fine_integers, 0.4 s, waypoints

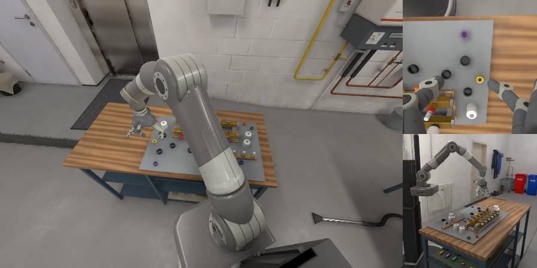R 630 183 175, -1 -1 -100, 53 85 -2, 81, tips 0 -61 176, 30 121 160, 0 44 178, -30 121 160. Base. Head -22 51. Camera 11 128 861, 59 -24 -77, -38 -92 0
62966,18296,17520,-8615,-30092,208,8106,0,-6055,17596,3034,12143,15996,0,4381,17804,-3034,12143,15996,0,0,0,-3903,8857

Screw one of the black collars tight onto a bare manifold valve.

69023,14777,12048,-11697,-29105,151,5613,0,-4277,17589,3034,12510,15646,0,3514,17808,-3034,12510,15646,18,0,1,-3897,8857
